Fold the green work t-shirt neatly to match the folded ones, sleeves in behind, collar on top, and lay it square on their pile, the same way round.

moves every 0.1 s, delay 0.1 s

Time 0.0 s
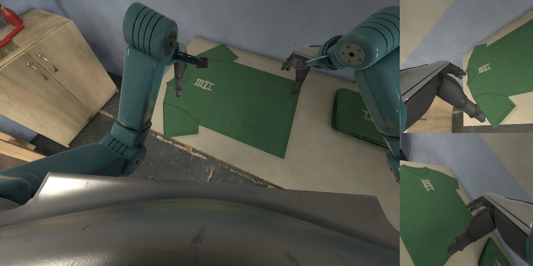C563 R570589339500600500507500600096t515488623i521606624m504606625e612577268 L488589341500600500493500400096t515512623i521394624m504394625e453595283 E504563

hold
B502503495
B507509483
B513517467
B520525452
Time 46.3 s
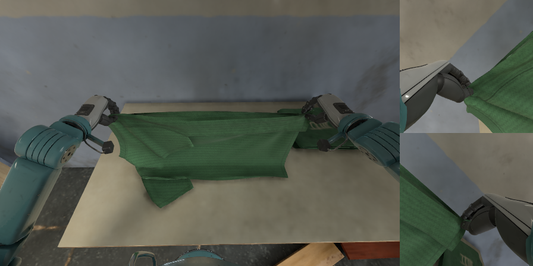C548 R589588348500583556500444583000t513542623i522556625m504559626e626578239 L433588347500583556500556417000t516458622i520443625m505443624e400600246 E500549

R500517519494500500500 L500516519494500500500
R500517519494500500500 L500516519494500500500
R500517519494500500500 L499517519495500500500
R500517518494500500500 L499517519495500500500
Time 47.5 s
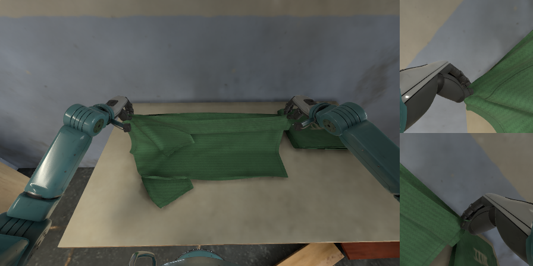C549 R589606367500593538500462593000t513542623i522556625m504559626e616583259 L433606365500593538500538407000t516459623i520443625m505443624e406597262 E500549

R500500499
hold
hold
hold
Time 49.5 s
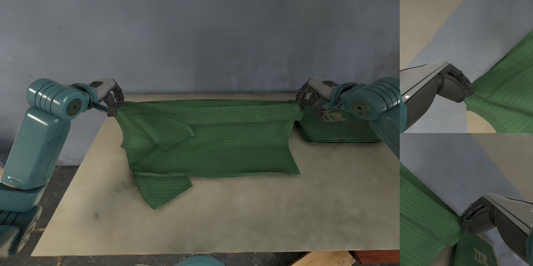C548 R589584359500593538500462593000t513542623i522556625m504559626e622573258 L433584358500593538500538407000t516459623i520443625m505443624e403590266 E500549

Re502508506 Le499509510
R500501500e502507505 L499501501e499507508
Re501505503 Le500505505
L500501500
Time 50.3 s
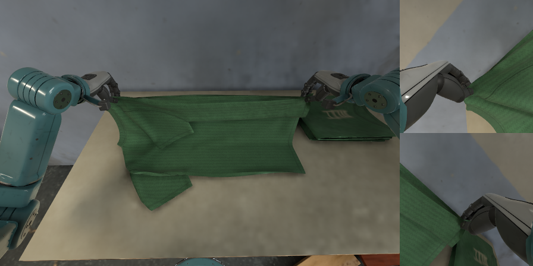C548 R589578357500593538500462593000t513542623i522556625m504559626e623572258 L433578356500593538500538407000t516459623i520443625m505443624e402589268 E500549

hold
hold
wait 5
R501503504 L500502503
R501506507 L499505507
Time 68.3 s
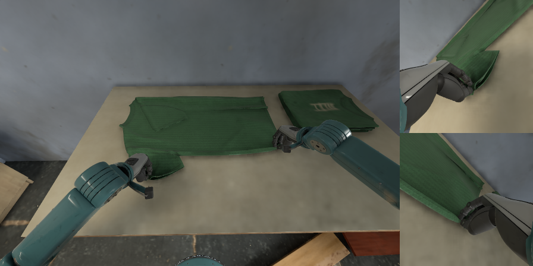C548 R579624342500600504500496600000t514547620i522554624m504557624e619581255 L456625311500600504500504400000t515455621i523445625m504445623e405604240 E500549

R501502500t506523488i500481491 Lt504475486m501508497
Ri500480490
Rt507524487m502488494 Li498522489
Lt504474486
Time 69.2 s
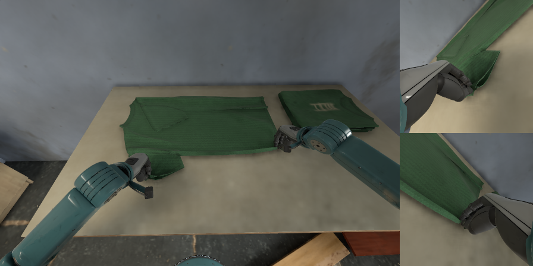C548 R579624342500600504500496600000t514547621i524554624m504557625e619580255 L456624311500600503500503400000t516455622i522444625m504445623e405604240 E500549

R500497500 L500489505
R500496500498500500500 L500486506
R500494501 L500484506
R500494502499500500500 L500483507
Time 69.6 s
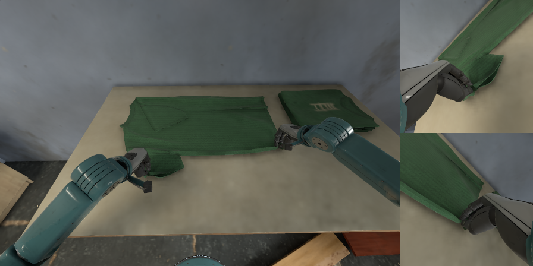C548 R579623342500600501500499600000t514547621i524554624m504556625e619580255 L456619313500600503500503400000t516455622i522444625m504445623e406603244 E500549

R500493502498500500500 L500482509
R500493502 L500481510501500500500
R500493503498500500500 L500481512
R500493503497500500500 L500480513501500500500e502493521
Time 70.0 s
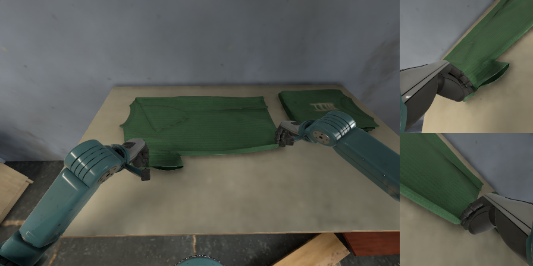C548 R579620342500600499500501600000t514547621i524554624m504556625e619579258 L456611318500600504500504400000t516455622i522444625m504445623e408602252 E500549

R500492505497500500500 L500480514502500500500
R500492506497500500500 L499480516
R501492506497500500500 L500479517502500500500
R501493507497500500500 L500480518
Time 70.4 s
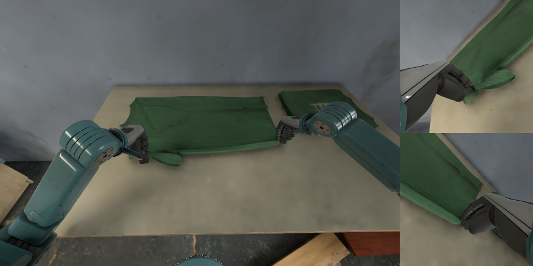C548 R579616344500600494500506600000t514547621i524554624m504556625e618578262 L456602324500600507500507400000t516455622i522444625m504445623e410599261 E500549

R501494508497500500500 L500482519502500500500
R500495507497500500500 L500483519502500500500
R500495507497500500500 L500484519502500500500
R500495507497500500500i496480490 L500485520503500500500
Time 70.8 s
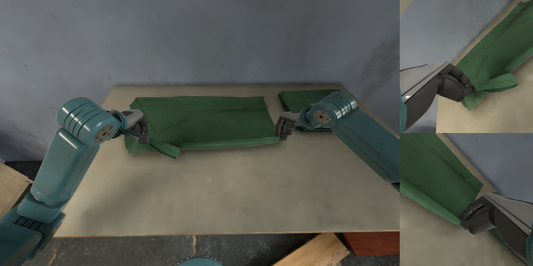C548 R579614347500599490500510599000t514547621i524554624m504556625e615577266 L456595332500600509500509400000t516455622i522444625m504445623e412595269 E500549

R500495508497500500500 L500487521503500500500
R501495508497500500500 L500488521503500500500
R500496508497500500500t506524487 L500489520
R500497507497500500500 L500489520502500500500
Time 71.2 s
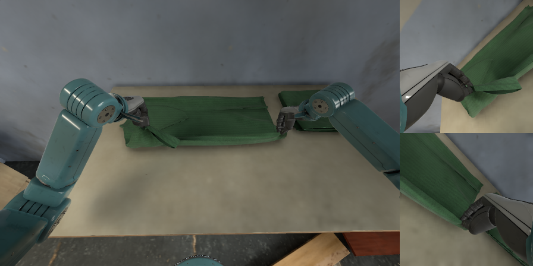C548 R579612351500599485500515599000t513547621i521555624m504556625e613576270 L456589341500599512500512401000t516455622i522444625m504445623e414592275 E500549

R500497507498500500500 L500490520503500500500
R500497507498500500500i499479490 L500492519
R500497507498500499500 L500494517502500500500
R501498507498500499500 L500494516502500500500
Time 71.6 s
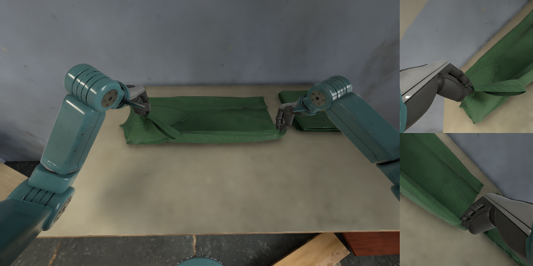C548 R579611353500598482500518598000t513547621i520554625m504556625e610575274 L456586349500599515500515401000t516455622i522444625m504445623e416589279 E500549

R500499506498500500500t507525487 L500495515502500500500
R500499505498500500500 L500496513
L500497509501500500500
Rt507525486i499478489m501487493
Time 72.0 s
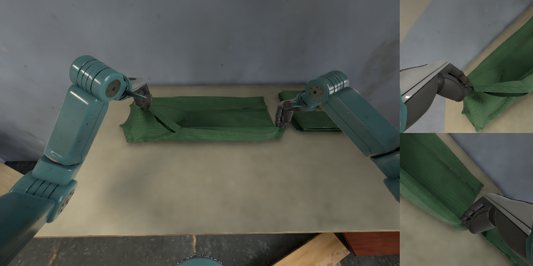C548 R580610355500598479500521598000t513548621i520555625m504557626e608574277 L456584355500599517500517401000t516455622i522444625m504445623e418587281 E500549

R500500500 L500500500
hold
hold
hold
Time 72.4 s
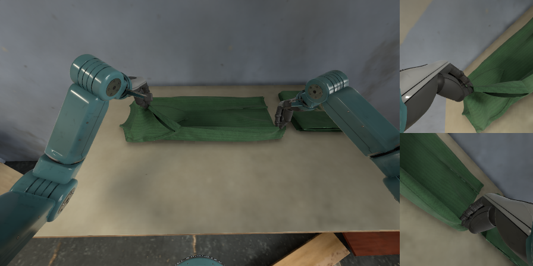C548 R580610355500598479500521598000t513548621i522555625m503557625e608574277 L456584355500599517500517401000t516455622i522444625m504445623e418587281 E500549

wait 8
L500500501
R500500501 L500501505
R500501503499500500500 L500502509
R500501504 L500503512
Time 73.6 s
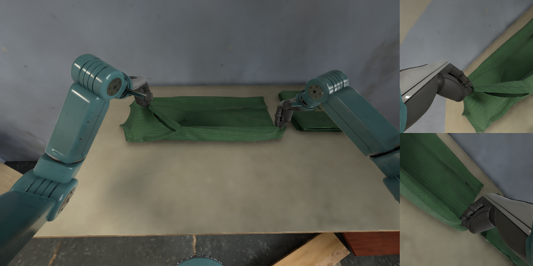C548 R580610356500598479500521598000t513548621i522555625m503557625e608574277 L456584357500599517500517401000t516455622i522444625m504445623e418586282 E500549

R500501504499500500500 L500503514
R500501504499500500500 L500504515
R500501504 L500505516
R500501504499500500500 L501506517
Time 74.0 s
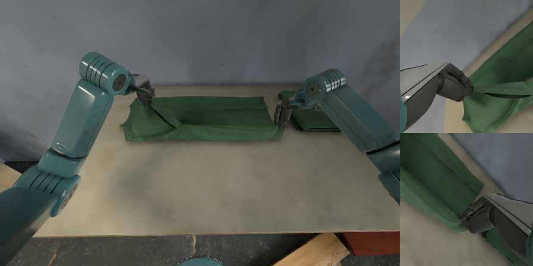C548 R580611358500597477500523597000t513548621i522555625m503557625e606573279 L456586363500599517500517401000t516455622i522444625m504445623e420585284 E500549

R500501505498500500500 L501507518
R500502505 L500508519
R500502505499500500500 L499508519
R500503505499500500500 L500509518
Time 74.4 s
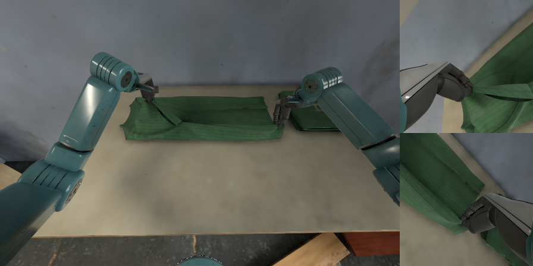C548 R580611360500597475500525597000t513548621i522555625m503557625e604572281 L456590371500599517500517401000t516455622i522444625m504445623e422583286 E500549

R500503505498500500500 L500510518
R500503505498500500500 L500512519
R500503505498500500500 L500514519
R500504505 L500515518
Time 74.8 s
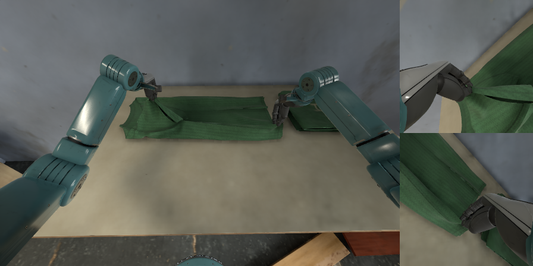C548 R580613362500596472500528596000t513548621i522555625m503557625e602572284 L456595379500599517500517401000t516455622i522444625m504445623e425581288 E500549

R500505505499500500500 L500516517
R500505504498500500500 L500517516
R500504504498500500500 L500517515
R500504504498500500500 L500517515
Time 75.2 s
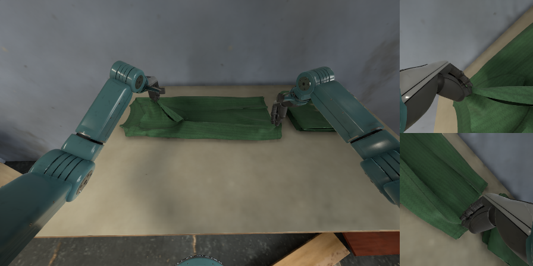C548 R579615363500595470500530595000t513548621i522555625m503557625e599571286 L456602386500599517500517401000t516455622i522444625m504445623e428580290 E500549

R500504503 L500517514
R500504503499500500500 L500517512
R500504503499500500500 L500516511
R500504503499500500500 L500514510
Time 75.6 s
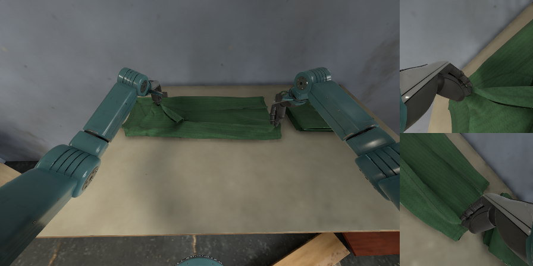C548 R579616365500595468500532595000t513548621i522555625m503557625e597570287 L456609392500599517500517401000t516455622i522444625m504445623e432578292 E500549

R500505502499500500500 L500514509
R500504502499500500500 L500514508
R500503502499500500500 L500513507
R500503501 L500511506
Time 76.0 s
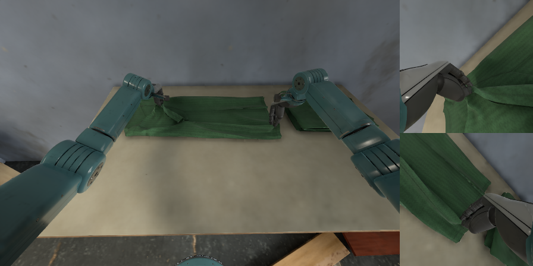C548 R579618366500594467500533594000t513548621i522555625m503557625e595570289 L456615395500599517500517401000t516455622i522444625m504445623e435576294 E500549

R500503501499500499500 L500509504
L500506502
hold
hold
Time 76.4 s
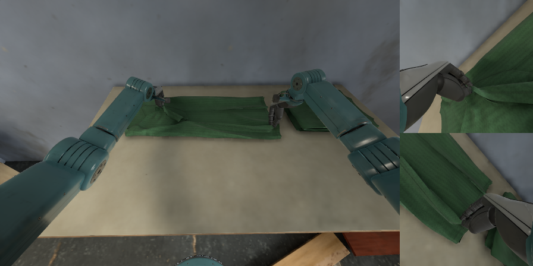C548 R579619366500594466500534594000t513548621i522555625m503557625e595570289 L456617396500599517500517401000t516455622i522444625m504445623e436575294 E500549

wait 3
R500500502 L500501500
R500501504501500501500 L500502500
R500502506 L500503501
R500502506501500500500 L500503501
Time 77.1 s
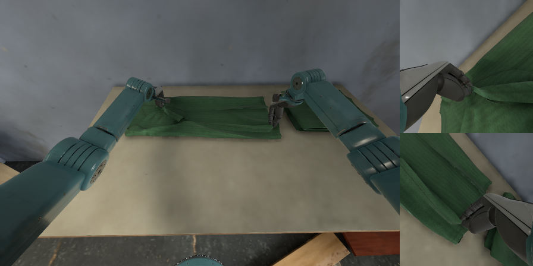C548 R580619367500594466500534594000t513548621i522555625m503557625e594569290 L456618396500599517500517401000t516455622i522444625m504445623e436575294 E500549

R500502507502500499500 L500503501
R500502507 L500503500
R500502506501500500500 L500503500
R500501505501500500500 L500503500
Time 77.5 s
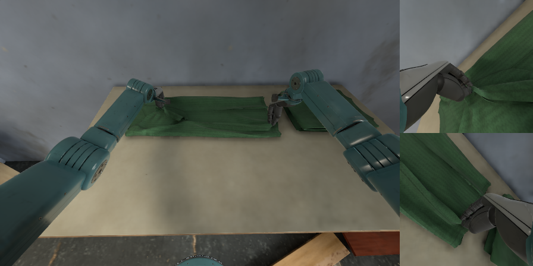C548 R580620370500595468500532595000t513548621i522555625m503557625e591568291 L456619396500599517500517401000t516455622i522444625m504445623e437575294 E500549

hold
R500500501
hold
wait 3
R500499500501500500500t506524486
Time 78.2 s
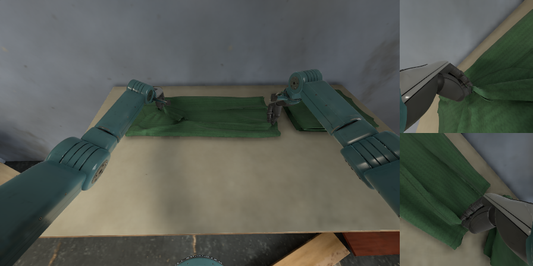C548 R580620371500595469500531595000t513548621i522555625m503557625e591568292 L456620396500599517500517401000t516455622i522444625m504445623e437575294 E500549

Rt505515493i498485493m502491496 L500499501t502483492i498516493m500505498
R500499501501500500500t503498500i499496498m501498498 Lt500499500i499504498m500499501
R500498502502500500500t502489503i499502500m501501500 L500498500t500510503i499497500m500496502
Rt502483503i499507500m501505499 L500498500t500514503i499493501m500492502
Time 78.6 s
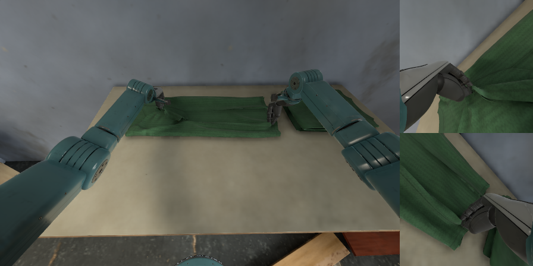C548 R580620371500596471500529596000t513544622i522556625m504557625e592569291 L456619397500599517500517401000t515457623i521444625m504444624e437575294 E500549

R500498500502500500500t503486503i499504500m501503500 Li499496500m500495501
R500498501t501489501i500508500m500506500 L500499501t500509500i500494500m500494500
R500499501501500501500t500497500i500503500m500503500 Lt500502500i500499500m500499500
R500499501502500501500t499496500i500506500m500506500 L500499501t500504500i500495500m500495500
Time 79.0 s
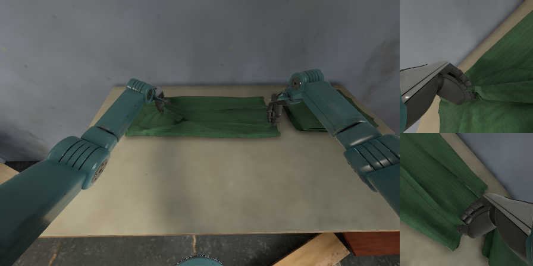C548 R579619372500596473500527596019t516529624i521563625m504563625e592569291 L456619397500599517500517401018t515470624i521437625m504437625e437575294 E500549

R500499501502500500500t500499500i500502500m500503500 L500499500t500502500i500497500m500497500
R500498501t500495500i500505500m500505500 L500498500t500506500i500494500m500494500
R500498501501500500500t500497500i500502500m500502500 L500497500t500502500i500498500m500498500
R500495501502500500500t500496500i500504500m500504500 L500492501t500505500i500495500m500496500
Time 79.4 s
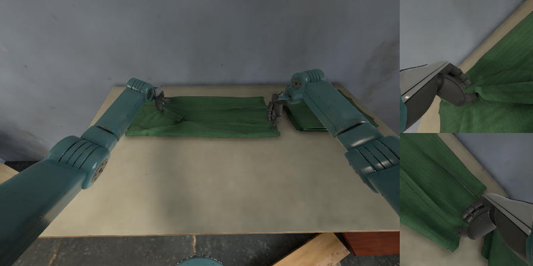C548 R579618372500597475500525597027t515526624i521568625m504568625e593569290 L456618397500599517500517401027t515474624i521432625m504432625e437575295 E500549

R501491502503500500500 L499485502t500502500i500498500m500498500
R501488503504500500500t500497500i500503500m500503500 L498481502t500505500i500495500m500496500
R501487503505500500500t500497500i500502500m500502500 L498480501t500502500i500498500m500498500
R501486502505500500500t500497500i500503500m500502500 L496479499t500503500i500497500m500497500
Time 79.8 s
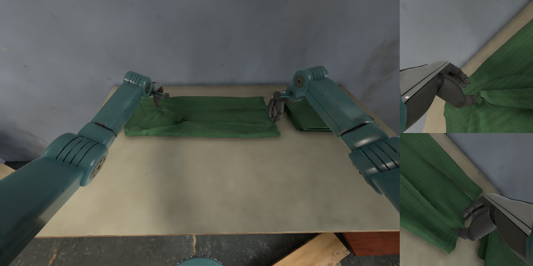C548 R580614373500598481500519598033t515523624i521571625m504571625e595569289 L455611398500599517500517401034t515478624i521428625m504428625e436573295 E500549

R502484502505500500500t500497500m500502500 L494479498t500502500
R502483501505500500500i500502500m500502500 L490479495501500500500t500503500i500498500m500498500
R504483499505500500500t500498500i500502500m500502500 L485478492i500498500m500498500
R506482497505500500500i500501500e514496493 L480478487501500500500e476505493
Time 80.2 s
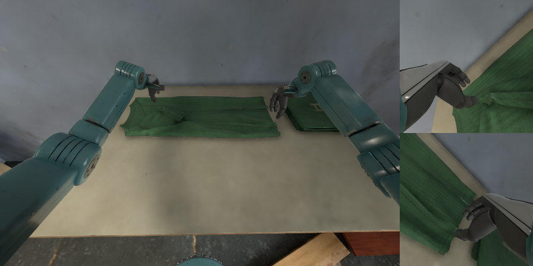C548 R581607374500599488500512599039t515520624i521574625m504574625e599569287 L451602396500598518500518402039t515480624i521426625m504426625e431573295 E500549

R507481497505500500500i500501500m500501500 L477479484t500501500e473505491
R509480496506500500500t500499500m500501500 L474480481t500501500
R511481495506500500500t500499500i500501500m500501500 L472481480501500500500t500502500i500499500m500499500
R513482493506500500500 L472483478
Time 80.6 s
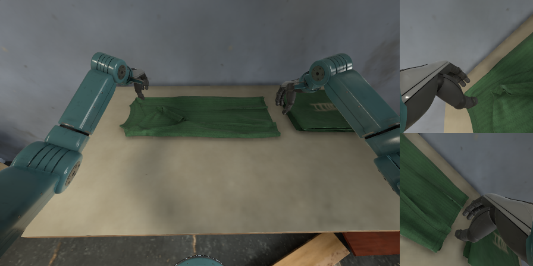C548 R585599373500600497500503600041t515519624i521575625m504575625e605568283 L441593388500598520500520402041t515482624i521425625m504425625e419576290 E500549

R513482493505500500500t500498500i500501500m500501500 L473485477i500499500
R513484493505500500500i500501500 L476487478500500499500
R512486492505500500500 L478489479
R511488491505500500500 L481491478500500500500
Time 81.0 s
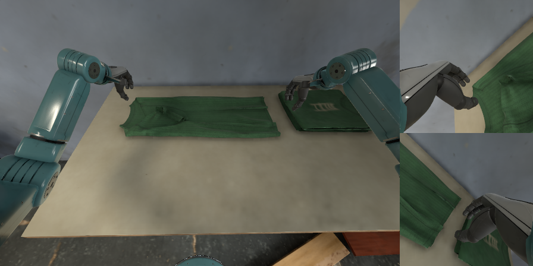C548 R590592370500600505500495600043t515517624i521576625m504576625e612567278 L430587379500598521500521402043t515483624i521424625m504424625e409578284 E500549

R510488491505500500500 L483491477
R508491489505500501500 L485493477
R507492488505500501500 L486494477
R507494487504500500500 L487495478
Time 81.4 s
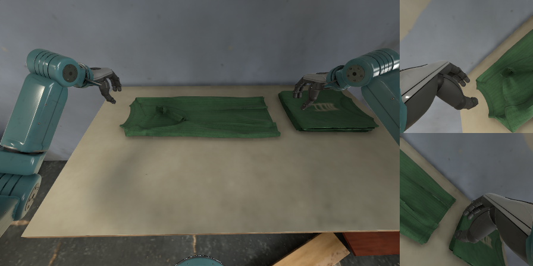C548 R594588366500599512500488599043t515517624i521576625m504576625e617567271 L423584369500598521500521402043t515483624i521424625m504424625e402580277 E500549

R506494487503500500500 L489496480
R505496488503500500500 L491498482
R505497490 L492499485
R503498494501500500500 L495500491
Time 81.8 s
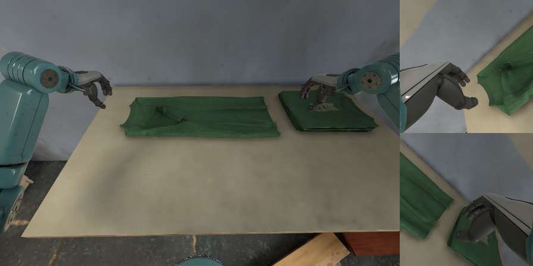C548 R596586361500599517500483599043t515517624i521576625m504576625e622567265 L419583361500598521500521402043t515483624i521424625m504424625e397581271 E500549

L498500497
hold
hold
hold
L506503503t500499500i500501500m500501500
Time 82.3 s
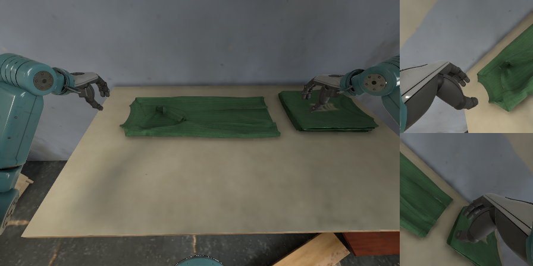C548 R596585360500599517500483599043t515517624i521576625m504576625e622567265 L419583360500598521500521402043t515483624i521424625m504424625e396581271 E500549

L512506506t500497500i500503500m500503500
L517507509501500500500t501496500i500502500m500502500
L519508510t501489498i500506499m500503499
L520511510501500500500t500497500i500503500m500503500
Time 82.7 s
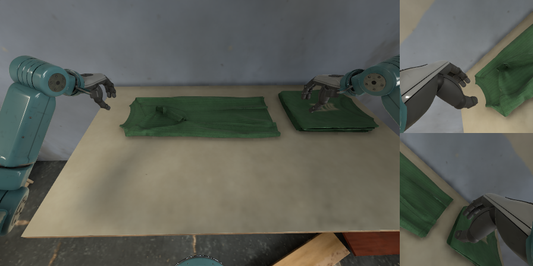C548 R596585360500599517500483599043t515517624i521576625m504576625e622567265 L425586363500598521500521402035t515478624i521427625m504427625e400583273 E500549

L521513511501500500500t500494499i500505499m500504499
L522515512502500500500t500502501i500500501m500501501
L523516513t500498501i500503501m500504501
L523518514501500500500t500498501i500503501m500504501
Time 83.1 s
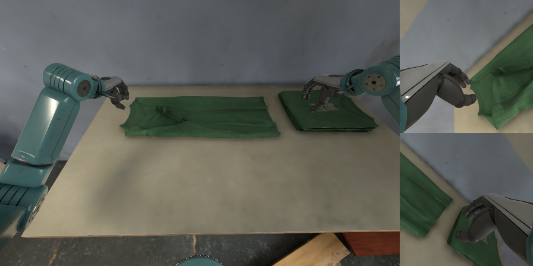C548 R596585360500599517500483599043t515517624i521576625m504576625e622567265 L434592368500597523500523403030t515475624i521430626m504430626e407586276 E500549

L523519514501500500500t500496500i500506500m500506500
L523521514502500500500t500495500i500506500m500506500
L522521514502500500500t500493499i500506499m500503499
L521523513502500500500t500499500i500503500m500503500
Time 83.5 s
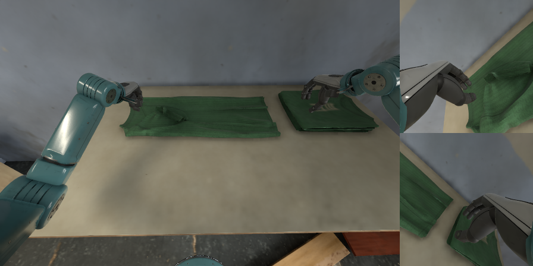C548 R596585360500599517500483599043t515517624i521576625m504576625e622567265 L444600375500597525500525403017t516469624i521438626m504437626e415588279 E500549

L520524513503500500500t500499499i500502499m500502499
L519526512503500500500t500494499i500505499m500504499
L518526511503500500500t500499500i500502500m500502500
L514524511t500499500m500501500
